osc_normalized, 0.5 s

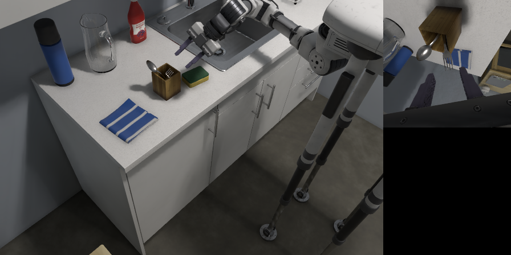R 579 387 187, 37 62 -70, -86 -6 -51, 46. Camera -77 1026 909, 44 -47 -77, -71 -71 2

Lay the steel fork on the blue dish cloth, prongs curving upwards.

[0.108, 0.214, -0.221, -0.027, 0.012, -0.014, 0.17]
